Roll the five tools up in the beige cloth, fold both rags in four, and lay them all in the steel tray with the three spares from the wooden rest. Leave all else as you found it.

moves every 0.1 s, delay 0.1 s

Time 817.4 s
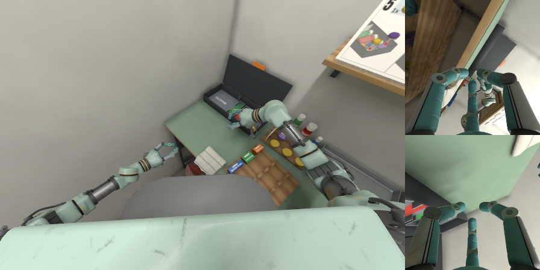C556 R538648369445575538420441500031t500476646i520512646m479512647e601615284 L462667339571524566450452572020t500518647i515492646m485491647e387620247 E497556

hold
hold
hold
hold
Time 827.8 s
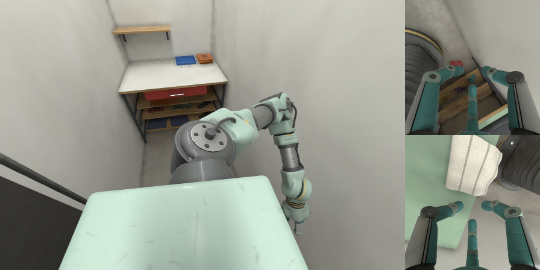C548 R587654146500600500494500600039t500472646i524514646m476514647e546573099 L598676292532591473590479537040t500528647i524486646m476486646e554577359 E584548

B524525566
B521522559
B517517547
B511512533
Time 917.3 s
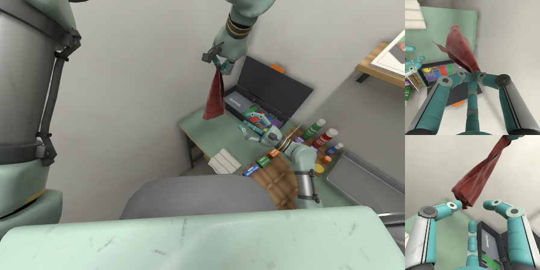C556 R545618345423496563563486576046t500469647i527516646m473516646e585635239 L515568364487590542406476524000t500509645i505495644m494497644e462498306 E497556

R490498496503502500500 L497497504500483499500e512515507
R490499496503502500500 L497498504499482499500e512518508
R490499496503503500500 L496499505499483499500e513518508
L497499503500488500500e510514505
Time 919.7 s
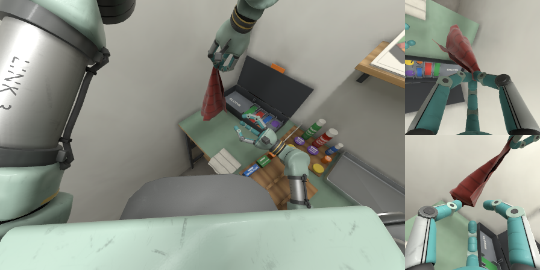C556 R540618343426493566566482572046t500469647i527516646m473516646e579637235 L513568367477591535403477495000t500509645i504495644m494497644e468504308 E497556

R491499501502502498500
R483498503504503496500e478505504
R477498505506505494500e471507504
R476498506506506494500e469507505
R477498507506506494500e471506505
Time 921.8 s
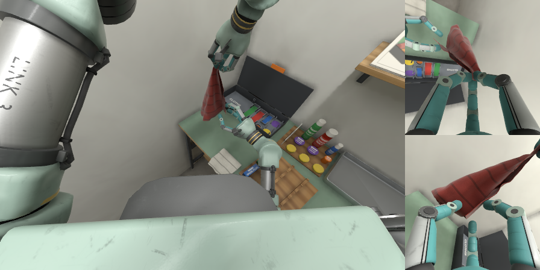C557 R525615358438493578572455553046t500469647i527516646m473516646e555641245 L514568367477591535403477495000t500509645i504495644m494497644e468504308 E497556

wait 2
R499498500t500504500i496498500m503498500
Rt500505500
Rt500505500i496498500m503498500
R499499500t500505500i496497500m503498500
Ri496497500m503498500
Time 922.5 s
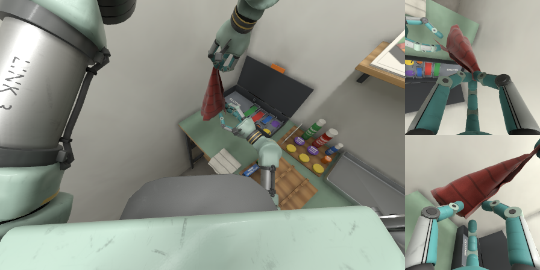C556 R525615358438493578572456553039t500473647i524514646m475514646e554641245 L514568367477591535403477495000t500509645i504495644m494497644e468504308 E497556

Rm503498500
Ri499500500m501500500
Rt500506498i494496498m506497498
Rt500504500i498499500m502499500
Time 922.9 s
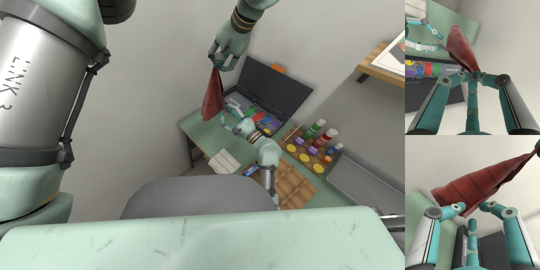C556 R525615358438493578572456553032t500477647i520512646m478512646e554641245 L514568367477591535403477495000t500509645i504495644m494497644e468504308 E497556

Ri497498500m503498500
Rm502499501
hold
Rt500508497i491495496m509495496
Rt500503500i498499501m502499501
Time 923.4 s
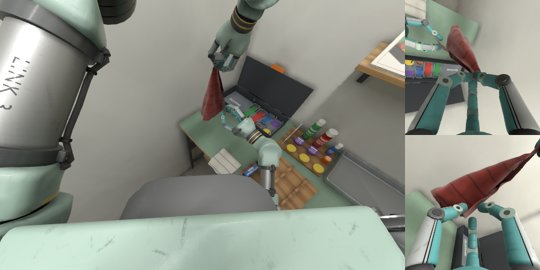C556 R525615358438493578572456553023t500481647i517510646m482510646e554641245 L514568367477591535403477495000t500509645i504495644m494497644e468504308 E497556

Rt500503500i497499501m502499501
Rm500500502
Rt500506498i493496497m507496497
Rt500515492i482489488m518489488
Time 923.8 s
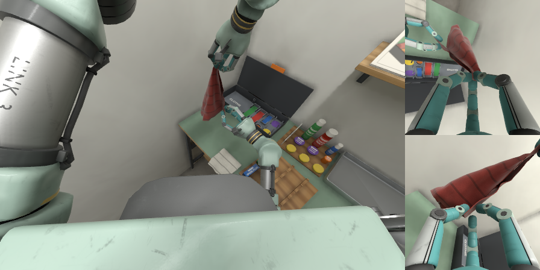C556 R525615358438493578572456553015t500485646i513508647m486508646e554641245 L514568367477591535403477495000t500509645i504495644m494497644e468504308 E497556

Rt500519490i478487484m522487485
Ri481489486m518490487
Rt500519488i477486481m521487483
Rt500520488i476485480m522486482
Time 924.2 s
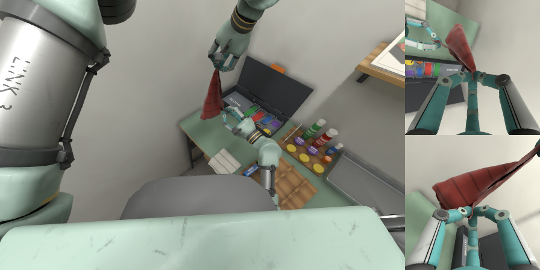C556 R525615358438493578572456553000t500492643i507505643m494504642e554641245 L514568367477591535403477495000t500509645i504495644m494497644e468504308 E497556

hold
Rt500519487m522486481
Rt500520487i475484479m523486481
hold
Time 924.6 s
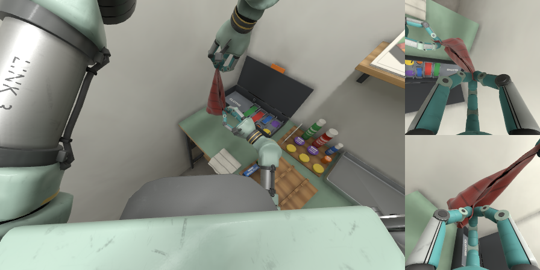C556 R525615358438493578572456553000t500492643i507505643m494505642e554641245 L514568367477591535403477495000t500509645i504495644m494497644e468504308 E497556

hold
hold
hold
hold
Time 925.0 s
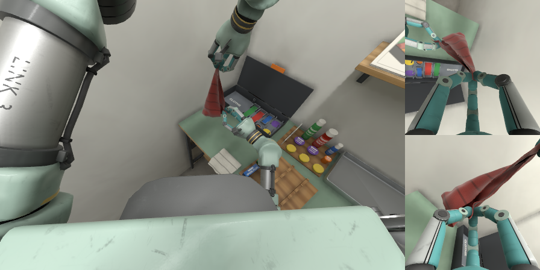C556 R525615358438493578572456553000t500492643i506505643m494505642e554641245 L514568367477591535403477495000t500509645i504495644m494497644e468504308 E497556

hold
hold
hold
hold
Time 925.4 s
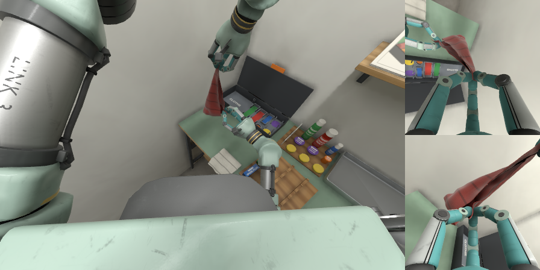C556 R525615358438493578572456553000t500492643i506505643m494505642e554641245 L514568367477591535403477495000t500509645i504495644m494497644e468504308 E497556

hold
hold
hold
hold
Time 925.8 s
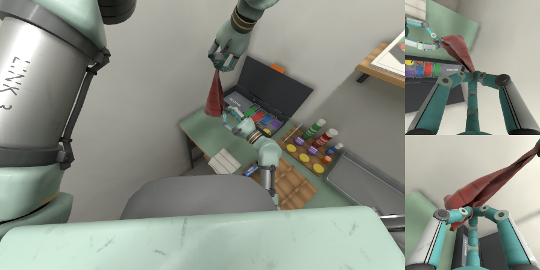C556 R525615358438493578572456553000t500492643i506505643m494505642e554641245 L514568367477591535403477495000t500509645i504495644m494497644e468504308 E497556

hold
hold
hold
hold
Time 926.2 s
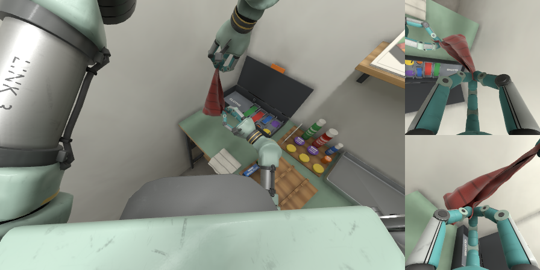C556 R525615358438493578572456553000t500492643i506505643m494505642e554641245 L514568367477591535403477495000t500509645i504495644m494497644e468504308 E497556

hold
hold
hold
hold
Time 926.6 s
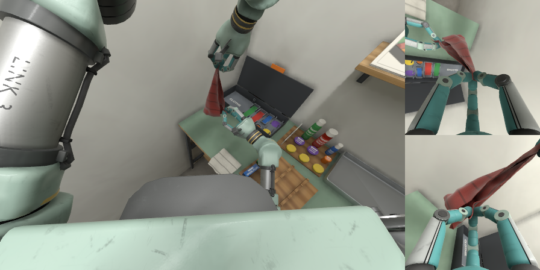C556 R525615358438493578572456553000t500492643i506505643m494505642e554641245 L514568367477591535403477495000t500509645i504495644m494497644e468504308 E497556

hold
R500497499500499498500 L497498497500501500500
R501496500499498496500 L494497495500502501500
R501495501499497495500 L492496493500504501500
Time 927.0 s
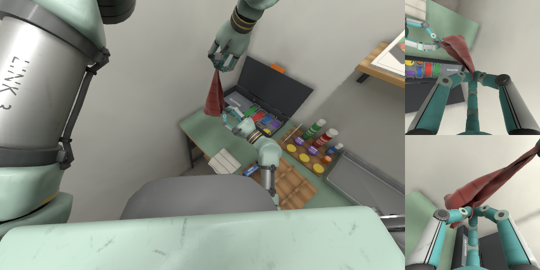C556 R525615358438493578572455553000t500492643i506505643m494505642e555641245 L513568367477591535403477496000t500509645i504495644m494497644e468504308 E497556

R501494501499496494500e514498513 L491496492499504502500
R501494501499496493500e515497515 L490496491499505502500
R502493501499495492500e518497516 L489496491499505502500
R502493502498495491500 L488497490499505502500
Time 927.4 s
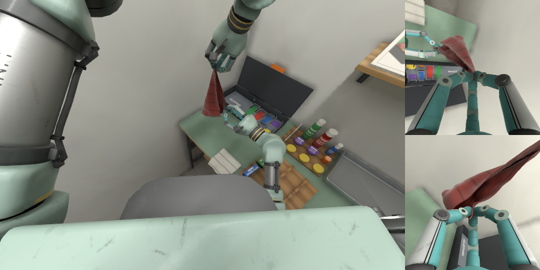C556 R526614359434499575566451557000t500492643i506505643m494505642e559640249 L511567365476590536403475501000t500509645i504495644m494497644e465502308 E497556

R502493502498495491500 L488498489499506502500
R502493502498494491500 L488498489499506502500
R503493502498494490500 L488498489499506502500
R503493502498494490500 L488499488499506502500
